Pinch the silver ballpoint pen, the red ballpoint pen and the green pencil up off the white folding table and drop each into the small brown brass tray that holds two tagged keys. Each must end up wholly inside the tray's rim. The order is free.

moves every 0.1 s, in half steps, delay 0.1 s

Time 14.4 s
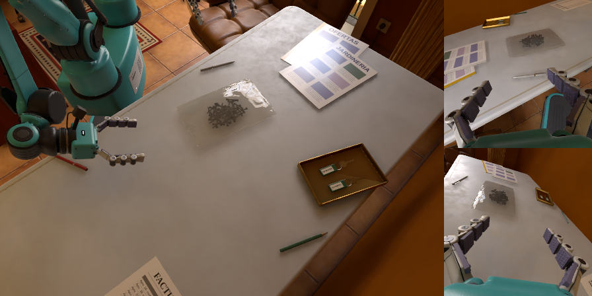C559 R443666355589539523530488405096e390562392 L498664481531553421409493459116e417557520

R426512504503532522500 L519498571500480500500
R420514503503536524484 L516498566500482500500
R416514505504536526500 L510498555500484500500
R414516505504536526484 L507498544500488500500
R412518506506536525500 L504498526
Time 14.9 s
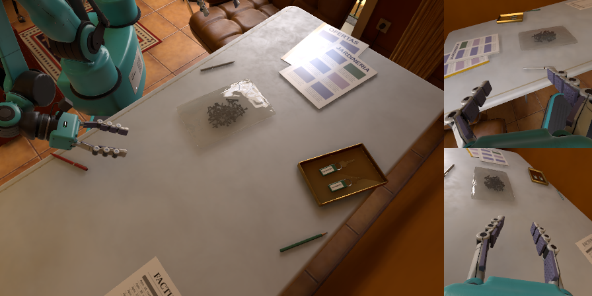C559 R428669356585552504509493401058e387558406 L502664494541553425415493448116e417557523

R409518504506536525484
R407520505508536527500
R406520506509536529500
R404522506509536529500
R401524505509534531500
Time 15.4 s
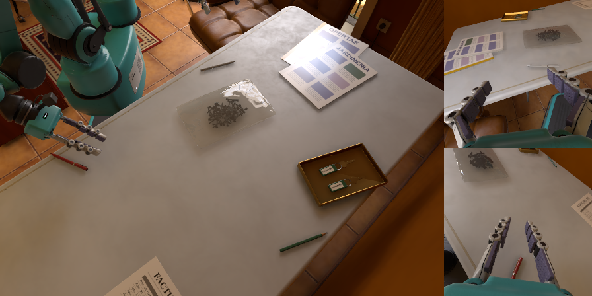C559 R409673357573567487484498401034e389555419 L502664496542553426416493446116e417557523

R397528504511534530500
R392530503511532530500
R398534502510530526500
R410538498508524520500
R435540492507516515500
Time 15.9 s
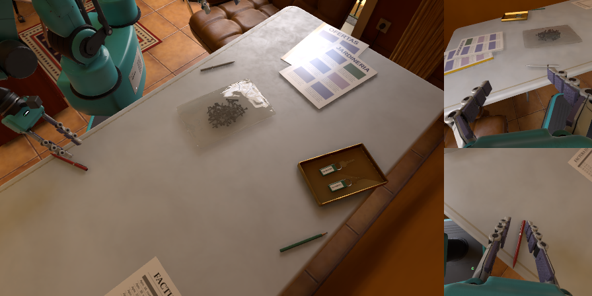C559 R388679358554581477462500408034e389555422 L502664496542553426416493446116e417557523

R459536489
R481524491
R491512497
hold
hold
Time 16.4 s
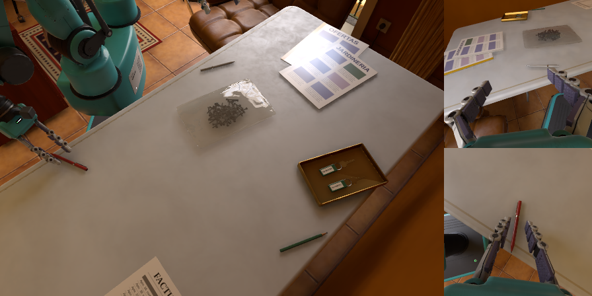C559 R381685356549584476457500410034e384556416 L502664496542553426416493446116e417557523

hold
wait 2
R498496501 L499496502
R498494501 L499494502
hold
R498496501
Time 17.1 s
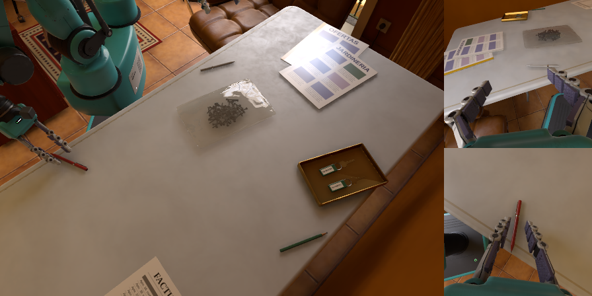C559 R381685356549584476457500410034e384556416 L502664496542553426416493446116e417557523

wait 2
R500500500
R502504499501498504500
R504506499502494506500
R506508498502494506500
R506508498502494506500
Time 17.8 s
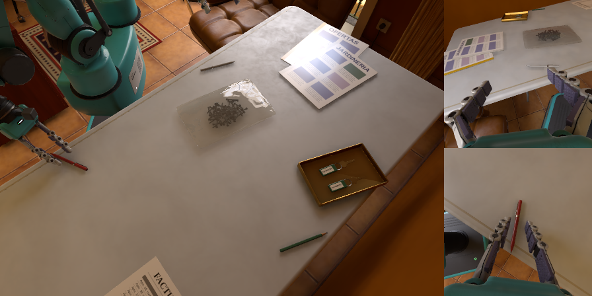C559 R382686356548585478459500409034e384556416 L502664496542553426416493446116e416557523

R504508499502494506500
R506508498502492506500
R506508498
R506508498503494503500
R506508498503494503500
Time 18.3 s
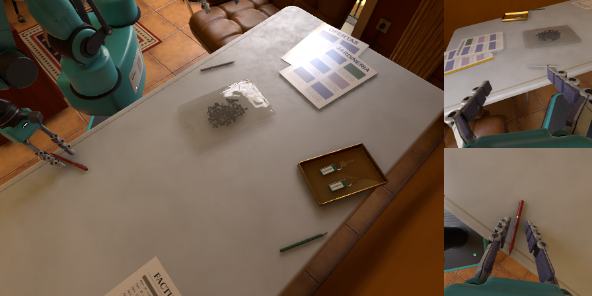C559 R383688355545587481463499407034e384556413 L502664496542553426416493446116e416557523

R506508498501494504500
R506508498
R504508499501498502500
R504508499
R504508499
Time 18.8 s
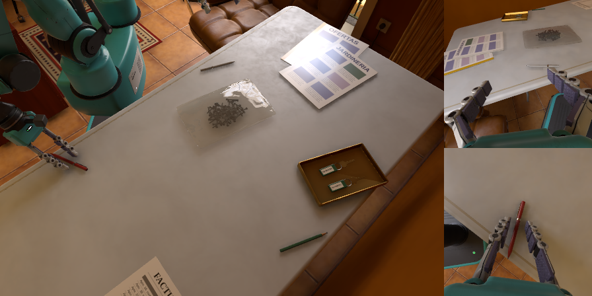C559 R385691355544588484466500406034e383557410 L502664496542553426416493446116e416557523

R502510499
R500510500
R498512501
R498498501
hold
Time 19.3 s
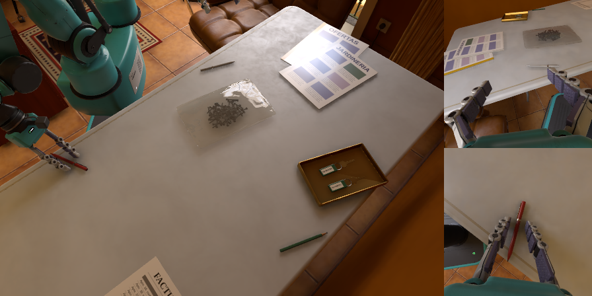C559 R385692355545588484466500406035e382558408 L502664496542553426416493446116e417557523

hold
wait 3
R498500501
R498502501500500500466
hold
hold
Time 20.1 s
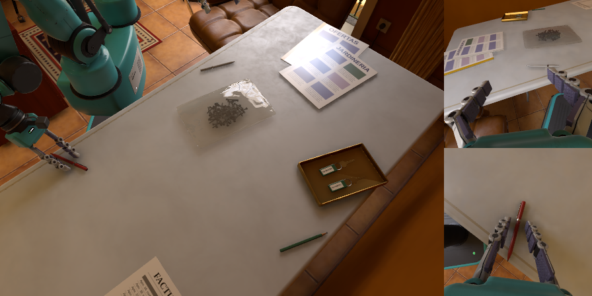C559 R385692355544588484466500406034e382558408 L502664496542553426416493446116e416557523

hold
R500502500
hold
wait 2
R513486500500496500500
R529470500500490500500
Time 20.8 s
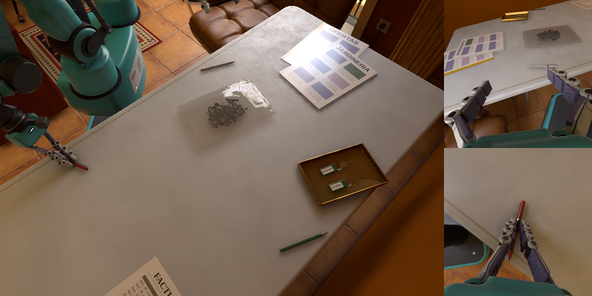C559 R385692355544588484466500406008e382558409 L502664496542553426416493446116e416557523

R561454500499482498500
R586446501498474499500
R609450502497468497500
R623454500498464494500
R630462502498462494500
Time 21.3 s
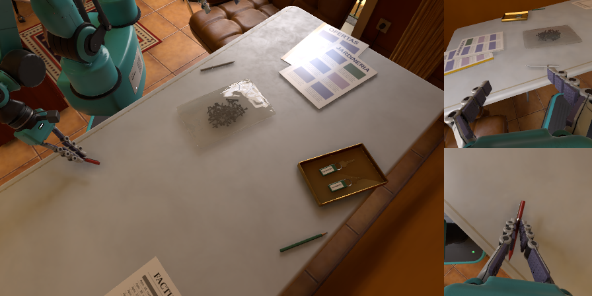C559 R401683354546589491481500402008e392555422 L502664496542553427416493446116e416557523

R634468501500462494500
R634472501500464494500
R636476501500466492500
R636480501500470492500
R638482500500472494500
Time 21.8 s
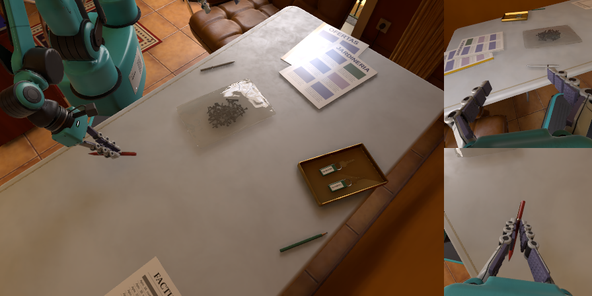C559 R428678354548588504508500400008e393555423 L502664496542553426416493446116e416557523

R638484500500474494500
R639486502500476494500
R638488500500480494500
R636490501500482494500
R638492500500484494500
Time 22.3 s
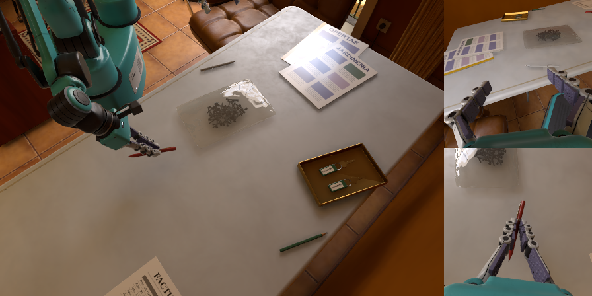C559 R457676354549586513525500403008e399556415 L502664496542553427416493446116e416557523

R638492500502486493500
R638494500503488495500
R638494500503490495500
R637496498501492496500
R637498498500494494500
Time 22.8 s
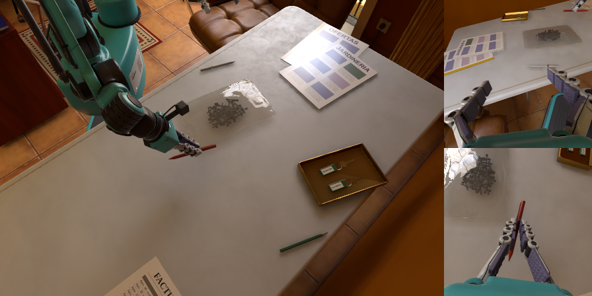C559 R486675353549585518534501406008e410559405 L502664496542553427416493446116e416557523

R637498498
R638500500501498496500
R638500500501498496500
R638502500501498496500
R639504498500500494500
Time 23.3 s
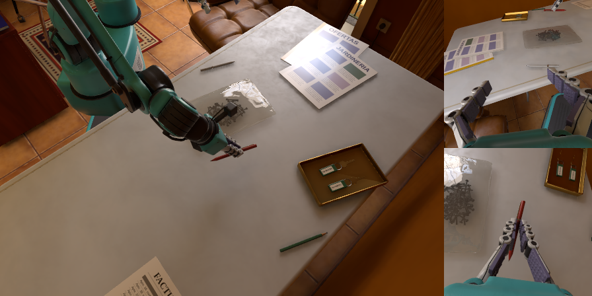C559 R515675353550584520537500407008e424566398 L502664496542553427416493446116e416557523

R637506498
R637506498503502495500
R637506498503502495500
R637508498
R637512498500504494500
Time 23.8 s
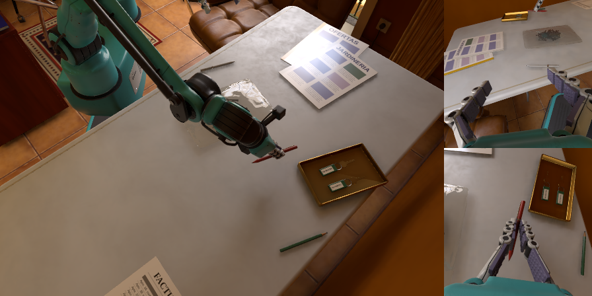C559 R544677352552583521537501407008e440576393 L502664496542553427416493446116e416557523

R637516498
R635518499500506494500
R623520498
R606520499501506496500
R580520497
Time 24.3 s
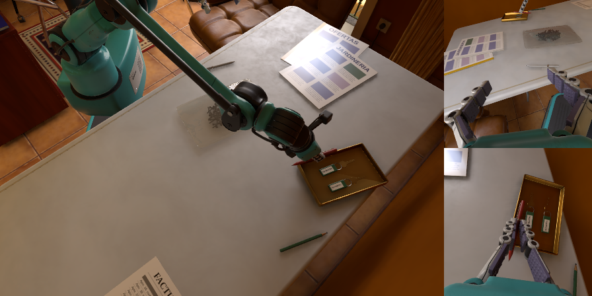C559 R572681351554582521535500406008e455592390 L502664496542553427416493446116e416557523

R558516497
R533512498
R515504500499502498500
hold
hold
